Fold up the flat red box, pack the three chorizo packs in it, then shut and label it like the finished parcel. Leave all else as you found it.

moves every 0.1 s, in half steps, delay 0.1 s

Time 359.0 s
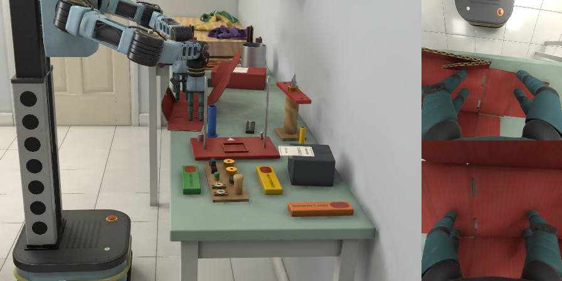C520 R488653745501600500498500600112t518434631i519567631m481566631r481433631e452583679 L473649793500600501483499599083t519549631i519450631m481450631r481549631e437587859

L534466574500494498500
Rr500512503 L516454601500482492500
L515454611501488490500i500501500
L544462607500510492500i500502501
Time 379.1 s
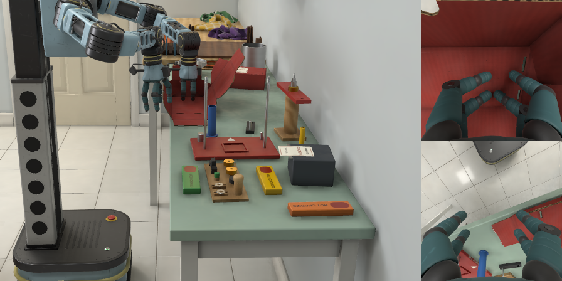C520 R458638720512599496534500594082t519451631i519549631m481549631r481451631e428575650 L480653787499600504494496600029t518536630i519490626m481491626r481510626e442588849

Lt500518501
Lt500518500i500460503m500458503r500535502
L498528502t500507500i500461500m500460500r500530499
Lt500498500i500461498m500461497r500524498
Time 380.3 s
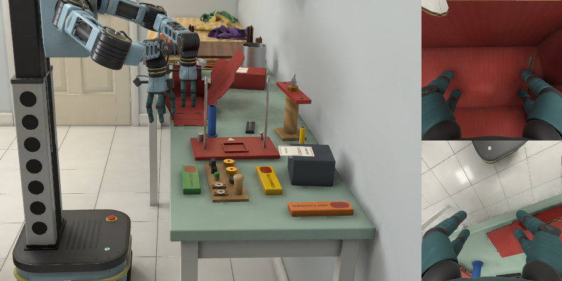C520 R463648722511599496532500595081t519451631i519548631m481549631r481451631e432579653 L480653785500600502494498600107t519555630i519432627m481437628r481555630e442588849

R594486562505472514500 Lt500484502i500520504m500526504r500500501
R569504588505470516500i500502500 Lt500484502i500519503m500526503r500499501
R538518604503472514500 Li500518502m500525502r500497501
R492526600 Lt500484502i500517502m500525502r500496501
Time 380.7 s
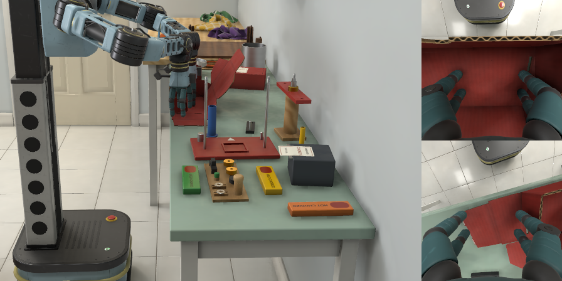C520 R477646736501600500515500599081t519451631i519548631m481549631r481451631e446580668 L480652785500600500494500600088t519551631i519447630m481447630r481555631e441588850

R457528580i500502499 Li500515501m500523501r500496500
R457518543 Li500513501m500522501r500495500
R483504509i500503499 Lt500486501r500495500
R520486473i500502500 Li500509501r500495500
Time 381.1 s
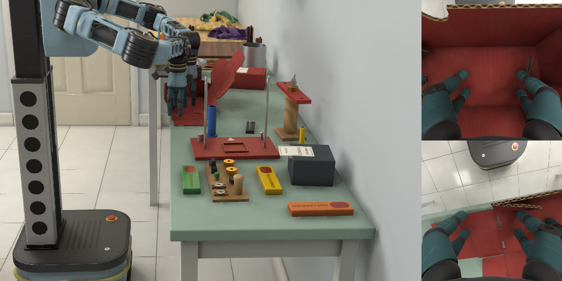C520 R472650746500600500512500599082t519451631i519549631m481549631r481451631e449584674 L480652785500600500494500600078t519548631i519454631m481454631r481551631e441588850

R540470442500504500500 Li500507501m500516501r500498500
R527458412500514496500 Lt500488501i500506501r500498500
R511452390498520492500i500499500e441460414 Lt500489501i500505501m500515501
R529460390499502490500e444464428 Li500504501m500514501
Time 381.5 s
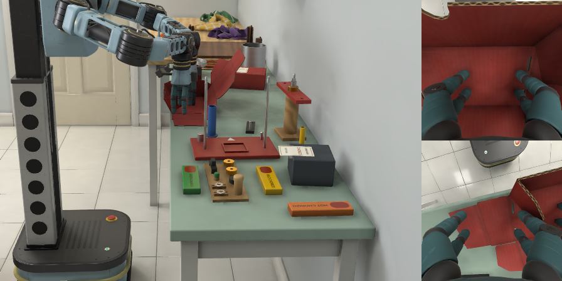C520 R476644735502600500517499599084t519451631i519551631m481549631r481451631e446581668 L480652785500600500494500600076t519547631i519455631m481455631r481549631e441588850

R572472406498472492500e467470458 Lt500490501i500503501m500513501
R618490445499434490500i500499500e502484498 Li500502501
R641504481499408486500 Lt500491501i500501501m500512501r500500501
R632508498501406486500 Lm500511501r500500501
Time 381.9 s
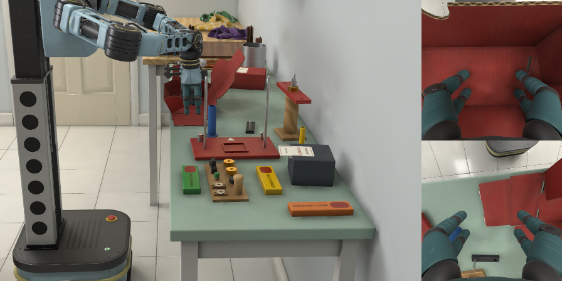C520 R493640720508600503487498599083t519451631i519550631m481549631r481451631e441575660 L480652785500600499494501600076t519547631i519455631m481455631r481549631e441588850

R612508503501420486500 Li500500501m500510501r500501500
R584522509501452490500 Lt500492502i500499501
R561540522498482494500 Li500498501m500509502r500501500
R526554532498498498500 Lt500493502
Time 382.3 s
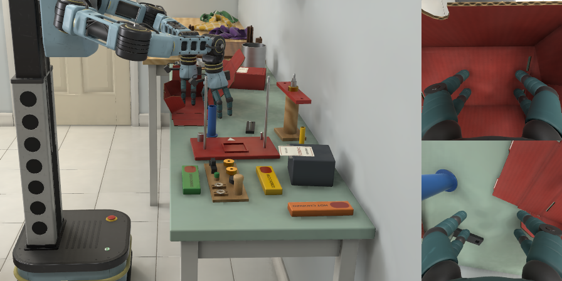C520 R509643721512599507454499589082t519451631i519550631m481549631r481451631e445577666 L480652785500600500494500600076t519547632i519455631m481454631r481549631e441588850

R492552536 Lt500494501i500497501m500508502
R456520525500506498500 Li500496500m500507501
R429486514502512496500 Li500496500
R413478517502522494500m500502500 Lt499496501i500495500m500507501
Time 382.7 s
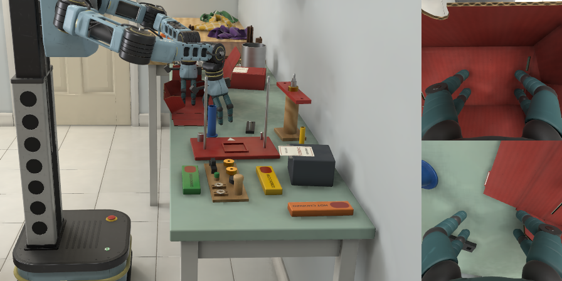C520 R505648725513599507457500590081t519451631i519548631m481547631r481451631e446580667 L480652785500600500494500600076t519546632i519454632m481454632r481549631e441588850

R410484531503532490500e472492464 Lt499496500m500506500
R415498549503542488500m500503500e487500485 Lt500497500i500494499m500505500
R426508564505546486500e504510508 Li500493499
R447516577505540488500m500503500 Lt500498501i500493499m500504501
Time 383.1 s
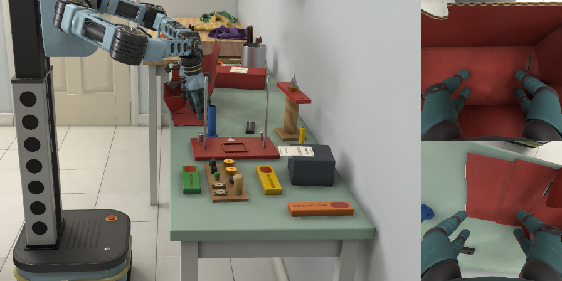C520 R490646732522597504479500598082t519451631i519549631m481548631r481451631e443579664 L480652785500600500494500600076t518546631i519454631m481453631r481549631e441588850

R473522586502530492500 Lt500499501i500492499m500504501
R509526583 Li500492499r500499500
R534528568m500503500 Lt500499501i500498500m500502501r500499500
R534516540 Lt500499500i500502500
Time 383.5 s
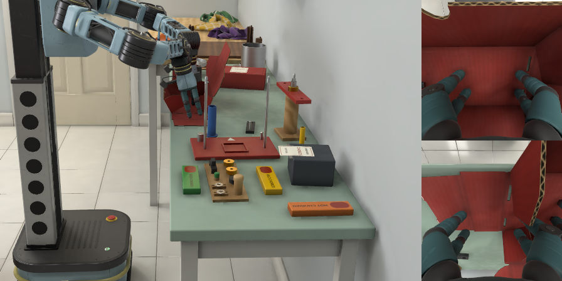C520 R488650746526597502492500600082t519451631i519549631m481549631r481451631e449584674 L480652785500600500494500600084t518547631i519447631m481454631r481549631e441588850

R513504515 Lt500500501i500504500m500501501
R484490497 Lt500501500m500500501
R462480492m500501499
R452472491 Lm500499501
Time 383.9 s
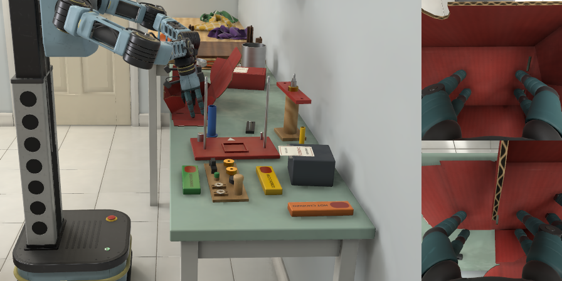C520 R487649747526596502492500600082t519451631i519549631m481551631r481451631e449584675 L480652785500600500494500600081t518547631i519450631m481454631r481549631e441588850

R452472493 Lm500498501
R468482496m500499500 Lt500502501
R486492497 Lm500497501
Lm500496501
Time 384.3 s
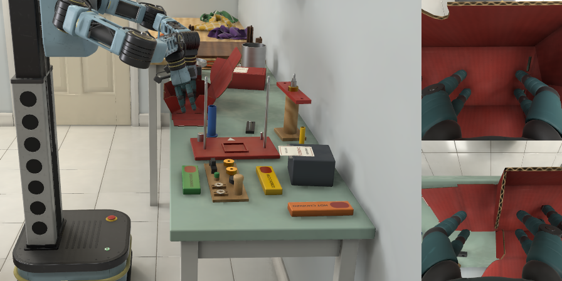C520 R481646746527596502492500600082t519451631i519549631m481551631r481451631e448583672 L480652785500600500494500600080t518547631i519451631m481454631r481549631e441588850

Lt500503500
Rm500499500 Lm500495501
Lt500504500m500494501
hold
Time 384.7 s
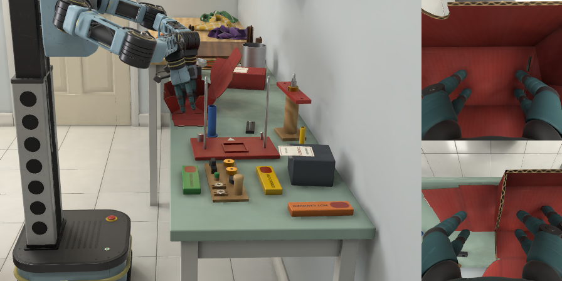C520 R481645746526596502492500600082t519451631i519549631m481550631r481451631e448583671 L480652785500600500494500600080t518547631i519451631m481454631r481549631e441588850

Rt500502500i500498500m500498500r500501500 Lt500501501i500502501m500498501r500499500
Rt500510493i500487489m500488490r500511490 L498510504t500492493i500513489m500512486r500489490
Rt500514487i500486486m500486487r500513487 L498480504t500486486i500514487m500513485r500488488
R500500502t500518483i500482483m500482483r500518483 L500434502t500482483i500519483m500518483r500482483
Rt500513486i500487487m500486486r500514486 L498382498500498500500t500487486i500513486m500512487r500486486
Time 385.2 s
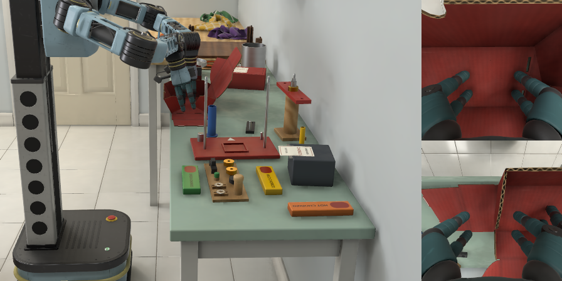C520 R482646746526597502492500600058t519462622i519537622m481538622r481462623e448583671 L481651785499600500494500600058t518537622i519462622m481464621r481539623e442586851

Rt500510490i500490490m500490489r500510489 L494356500t500491490i500510490m500509491r500489489e514440507
Rt500502499i500497498m500498499r500502499 L494346504498498500500t500492495i500509494m500508495r500491493e511432511
R500504500500500502500t500508497i500488495m500488495r500512495 L487382541481502485500t500493497i500508497m500507497r500492496
R502508504500500506500t500502499i500498499m500497499r500503499 L476440593456506461500t500497498i500506497m500505497
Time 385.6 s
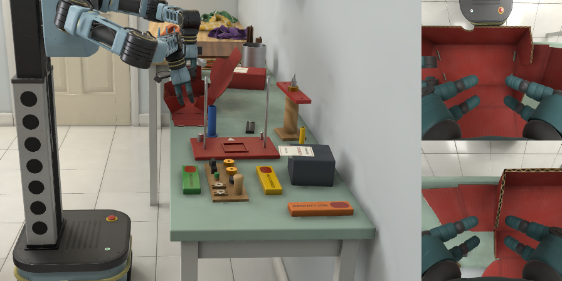C520 R481645746526597502492500600036t519474611i519526611m481527611r481473612e448583671 L480629785500600500493500600035t519525610i519474611m481475611r481526611e443578852

R504510506499500510500t500508495i500489494m500488493r500512493 L462488634437510446500t500497499i500503499m500503499r500499499e315532705
R501510510499500512500t500500499i500501499m500500498r500500498 L455508646433512442500t500496498i500506497m500507497r500494497
R504512506499500514500t500497500i500504500m500504500r500496500 L461508612453510453500t500491495i500512493m500512493r500488492
R504514502499500514500 L481502553479506477500t500500501i500500501m500500501r500499500
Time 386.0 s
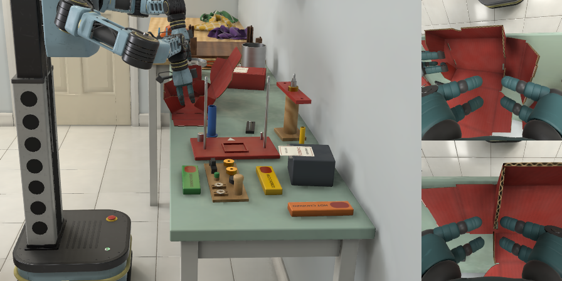C520 R482647747520598502492500600024t519479608i519519608m481519608r481481608e449584673 L475623806529589464504536593021t519519608i519482608m481482608r481519608e407579888

R506516500499500514500 L496500506i500496502m500496502
R508516498499500512500t500499500r500498500 L503500490502500502500
R508514502499500512500
R504512506499500512500
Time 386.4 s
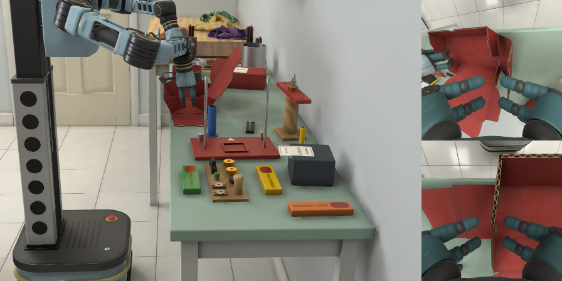C520 R483650747512599501492500600033t519475609i519524609m481524609r481475609e450585676 L474623809534585460508540591023t519520609i519481609m481481609r481519608e404578889

R502510504499500510500 L496498500
hold
hold
hold
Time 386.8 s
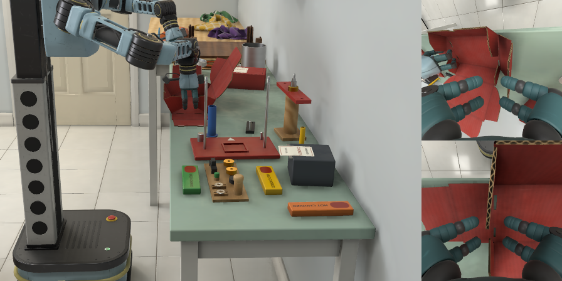C520 R483651748506600501492500600033t519475609i519525609m481525609r481475609e451585678 L474623809534585460507540591024t519520609i519480609m481480609r481520609e405578889

hold
hold
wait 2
R496500496 L496500500
R494500496 L494498500
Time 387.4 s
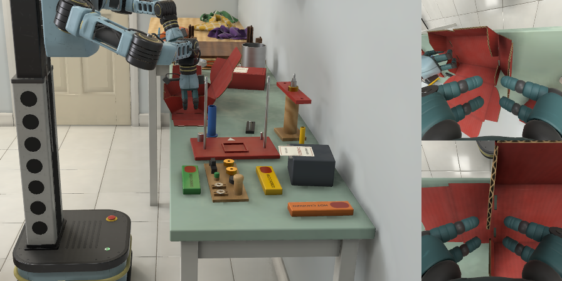C520 R483652748506600501492500600033t519475609i519525609m481525609r481475609e451585678 L474623809534585460507540591024t519520609i519480609m481480609r481520609e405578889

hold
hold
hold
Rt500503500i500497500m500497500r500503500
Rt500505500i500495500m500495500r500505500
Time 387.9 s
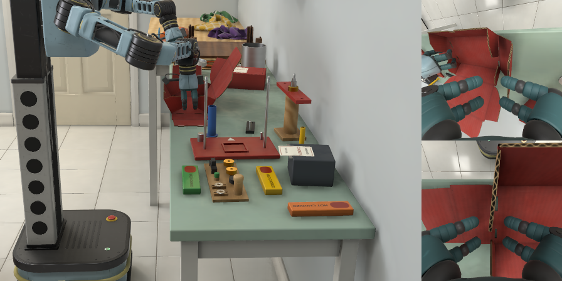C520 R483652748506600501492500600032t519476609i519524609m481524609r481476609e451585677 L473623809534585460507540591024t519520609i519480609m481480609r481520609e404578889

Rt500505500
Rt500505500i500495500m500495500r500505500 L498500500
Rt500505500i500495500m500495500r500505500
Rt500505500i500495500m500495500r500505500
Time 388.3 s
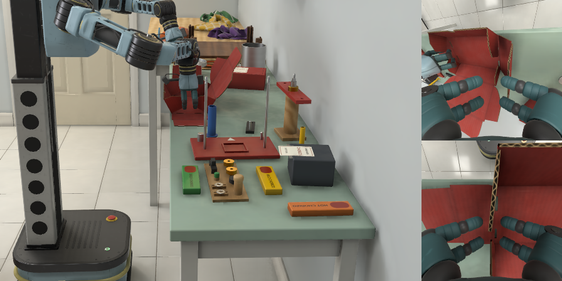C520 R483652748506600501492500600022t519481609i519519609m481519609r481481609e451585677 L473623809534585460507540591024t519520609i519480609m481480609r481520609e404578889

Rt500505500i500495500m500495500r500505500
Rt500505500i500495500m500495500r500505500
Rt500505500i500495500m500495500r500505500
Rt500505500i500495500m500495500r500505500
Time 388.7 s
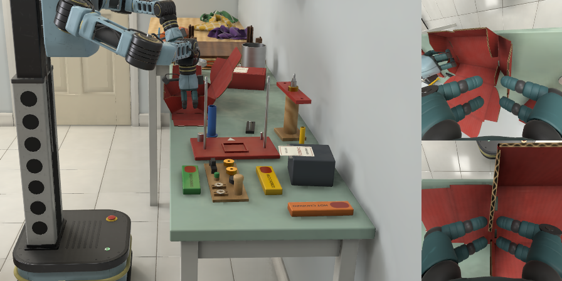C520 R483652748506600501492500600008t519488609i519513609m481513609r481487609e451585677 L473623810534585460507540591024t519520609i519480609m481480609r481520609e404578889

Rt500505500i500495500m500495500r500505500
Rt500505500i500495500m500495500r500505500
Rt500505500i500495500m500495500r500505500
R498508504500500504500t500501499i500498499m500498499r500502499e505498510
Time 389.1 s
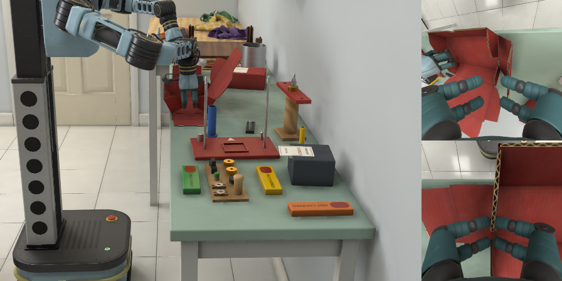C520 R483652748506600501492500600000t519493610i519509610m481508610r481492610e451585677 L473623810534585460507540591024t519520609i519480609m481480609r481520609e404578889

R496520508499500510500t500505495i500491493m500491493r500509493
R493530516499500512500t500510490i500485485m500485486r500515486
R493534522499500510500t500512489i500483483m500483484r500517483
R495538520t500510492i500484486m500485487r500516486
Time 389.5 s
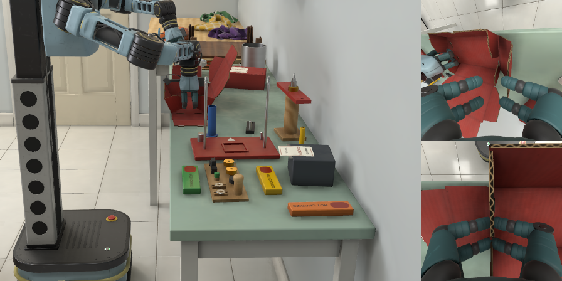C520 R482654750501600501492499600000t519495606i519507607m481506607r481494606e452586681 L473623810534585460507540591024t519520609i519480609m481480609r481520609e404578889

R495544512m500485487
R496542500r500515488
hold
hold
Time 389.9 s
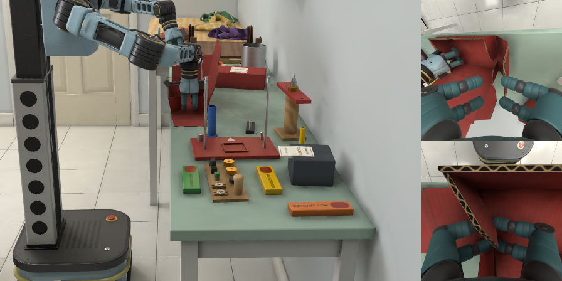C520 R482658753500600500492500600000t518495605i519508607m481507607r481494605e452588684 L473623810534585460507540591024t519520609i519480609m481480609r481520609e404578889

R499518490
hold
L502500496
L527506488
L559514480
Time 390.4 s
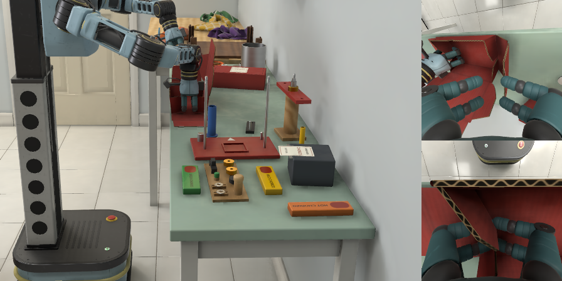C520 R482658753500600500492500600000t518495605i519508607m481508607r481494605e452588683 L473623810534585460507540591024t519520609i519480609m481480609r481520609e406579888

L584514495
L591510516
L588506527
L583506525
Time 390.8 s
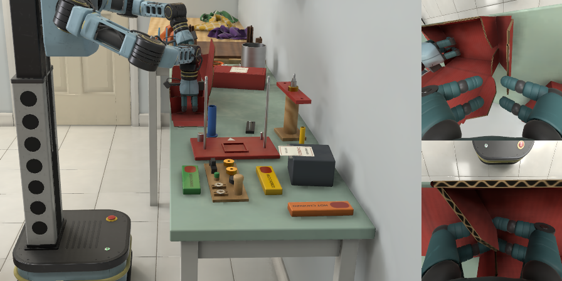C520 R482658753500600500492500600000t518495606i519508607m481508607r481494605e452588683 L486625809533585459508540591024t519520609i519480609m481480609r481520609e413582884

L555504513
L522502505
L479498511504498496500
L444498525504498496500
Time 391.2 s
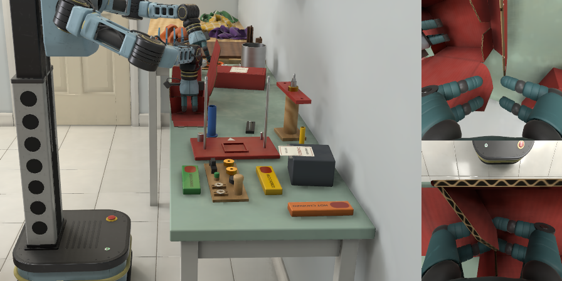C520 R482658753500600500492500600000t518495606i519508607m481508607r481494605e452588683 L496626813534585460508540591024t519520609i519480609m481480609r481520609e416583882

L413490545487502517500
L396484558465508546500
L417504545461508548500
L454538523474506532500
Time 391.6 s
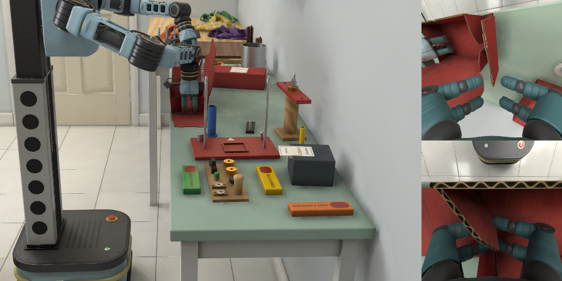C520 R482658753500600500492500600000t518495606i519508607m481508607r481494605e452588683 L481624821521584451503550587024t519520609i519480609m481480609r481520609e403579889

L484546503
L496530498
hold
L500502498500500500500
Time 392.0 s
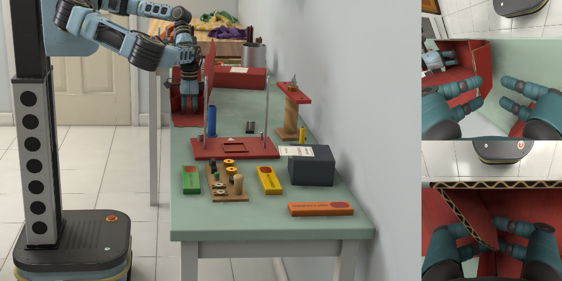C520 R482658753500600500492500600000t518495606i519508607m481508607r481494605e452588683 L477631823513582444499557582024t519520609i519480609m481480609r481520609e403580889

hold
hold
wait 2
L500498496
L502498494
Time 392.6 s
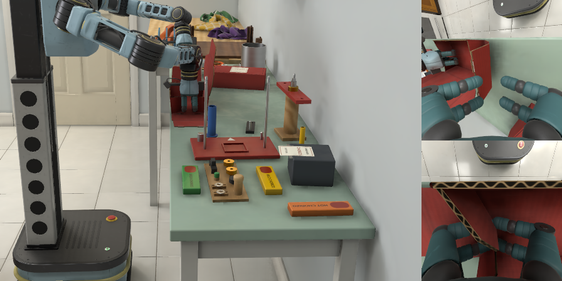C520 R482658753500600500492500600000t518495606i519508607m481508607r481494605e452588683 L477631823513581443499557582024t519520609i519480609m481480609r481520609e403580889

hold
hold
hold
L498528504498500498500
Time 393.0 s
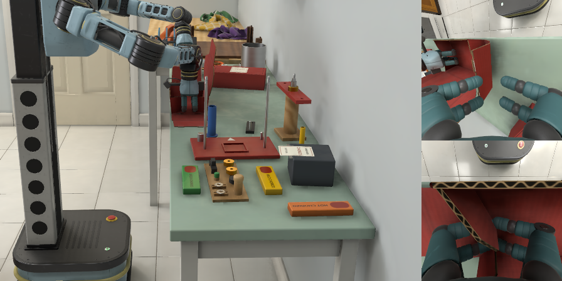C520 R482658753500600500492500600000t518495606i519508607m481508607r481494605e452588683 L477631822513581443499557582024t519520609i519480609m481480609r481520609e403581889

L498556504498500496500
L501564484498498494500
L505550454502498494500
L506518430506498496500
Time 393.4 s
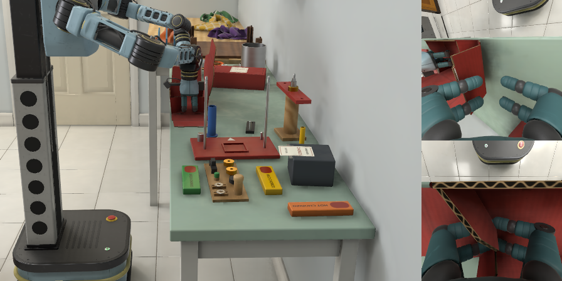C520 R482658753500600500492500600000t518495606i519508607m481508607r481494605e452588683 L478640820515581443501558582024t519520609i519480609m481480609r481520609e403584888

L505492418508500498500e543512479
L505482412510500501500e552508475
L505486412510498501500
L505498414516498503500
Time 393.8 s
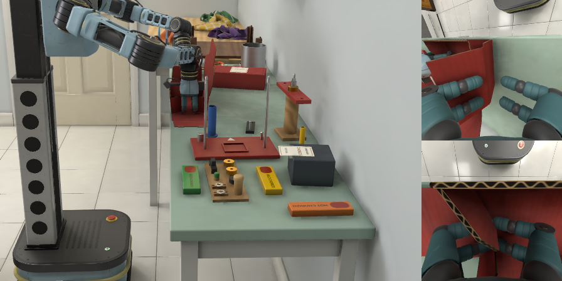C520 R482658753500600500492500600000t518495606i519508607m481508607r481494605e452588683 L479639806516583447500553585024t519520609i519480609m481480609r481520609e412586883

L505510422526496504500
L505526446545492493500i500500501
L506538474563488480500
L500544500571486482500i500497503
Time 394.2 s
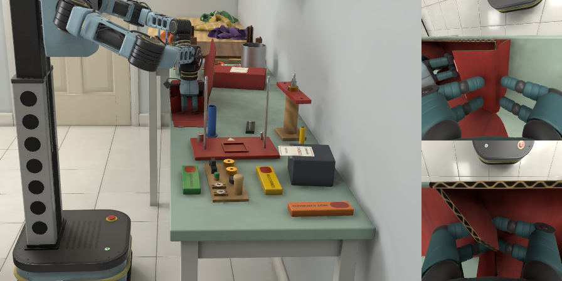C520 R482658753500600500492500600000t518495606i519508607m481508607r481494605e452588683 L480642797517592464498537593021t519520609i519482607m481480609r481520609e421588877

L497542514569484492500i500497503
L501540516551486485500
L511538513532490470500i500499502
L520534507518496461500
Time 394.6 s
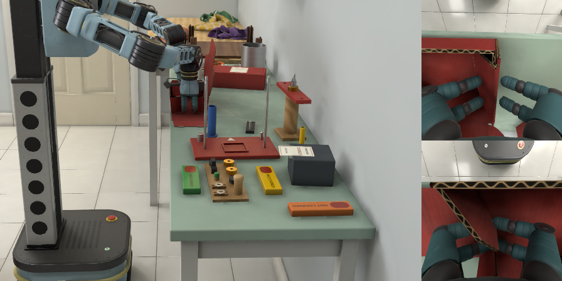C520 R482658753500600500492500600000t518495606i519508607m481508607r481494605e452588683 L481650799531595502491501600026t519520609i519478609m481480609r481520609e431590866

L524528505510498465500
L520518505505498476500i500502501
Li500504500
L504506502502500496500
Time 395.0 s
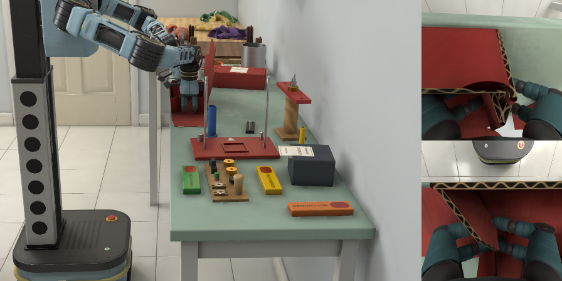C520 R482658753500600500492500600000t518495606i519508607m481508607r481494605e452588684 L484653800545589507490498599027t519520609i519476611m481480609r481520609e430593865

L502504502i500505499
Li500506499
Li500506499
Lt500495500i500503499m500505500r500495500
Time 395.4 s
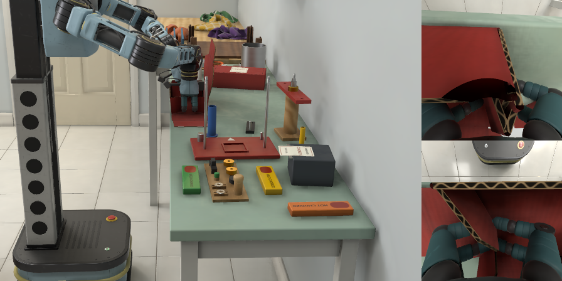C520 R482658753500600500492500600000t518495606i519508607m481508607r481494605e452588684 L484653799546589507490497599026t519520609i519478610m481480609r481520609e430593865

Li500501499
Lt500495500m500505500
Lt500495500m500499500r500495500
Lt500495499i500501499r500495500
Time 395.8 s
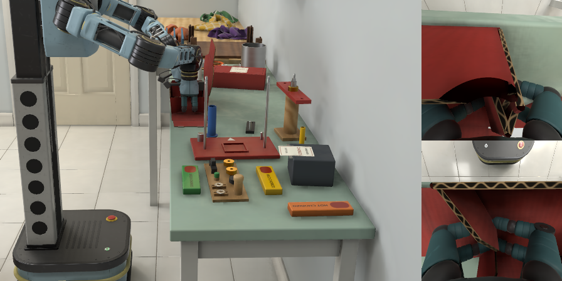C520 R482658753500600500492500600000t518495606i519508607m481508607r481494605e452588684 L484653799546589507490497599021t519514609i519477610m481482610r481515609e430593865

hold
Lt500501499r500495500
Lt500495497i500510495m500509495r500494496
L502502502500500500500t500491493i500518489m500517489r500488490
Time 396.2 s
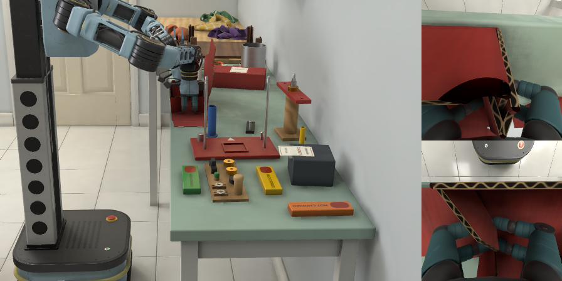C520 R482658753500600500492500600000t518495606i519508607m481508607r481494605e452588683 L484653800546588507490497599020t519513609i519476609m481481609r481511609e430593865

Lt500487489i500523483m500521483r500483483
Lt500489491i500520485m500519485r500484485
Lt500491494i500515489m500517486r500486488
Lt500494497i500511492r500489492
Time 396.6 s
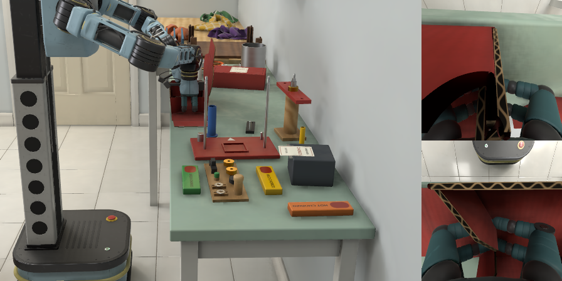C520 R482658753500600500492500600000t518495606i519508607m481508607r481494606e452588683 L484653801546588507490497599004t519507604i519487606m481487607r481506604e430593866

Lm500515487
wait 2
L498502496507498484500t500495498i500508493m500513489r500491494
L498506494512494473500t500497499i500506495m500511491r500493496
L498508494510494473500t500497500i500505496m500510492r500494496
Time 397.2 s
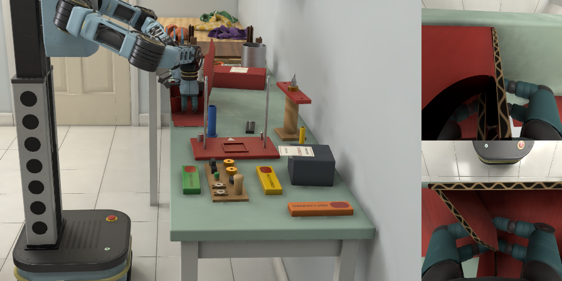C520 R482658753500600500492500600000t518495606i519508607m481508607r481494606e452588683 L484654801551585511489494599004t519507605i519486606m481487607r481507606e430594865

L498510492t500498500i500504497
L498518494t500497498i500505496m500508494
L498522494i500504496r500494494
L498524494t500497498m500507494
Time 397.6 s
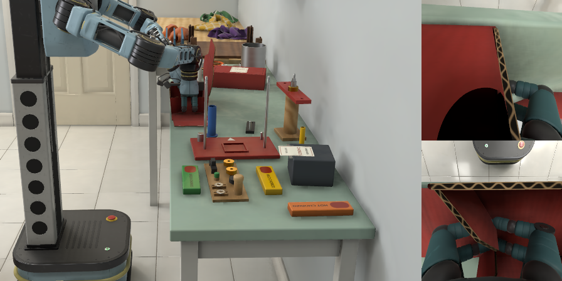C520 R482658753500600500492500600000t518495606i519508607m481508607r481494606e452588683 L485653801554584512488494599004t519507605i519487606m481487607r481507607e430594864

L498526494t500498499i500503497
L498526494r500495495
Lm500507495r500495496
hold
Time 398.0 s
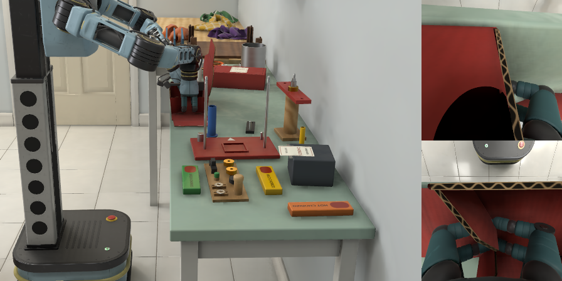C520 R482658753500600500492500600000t518495606i519508607m481508607r481494606e452588683 L485654800553584512487494599005t519508605i519487605m481487607r481508606e430594864

hold
hold
hold
hold
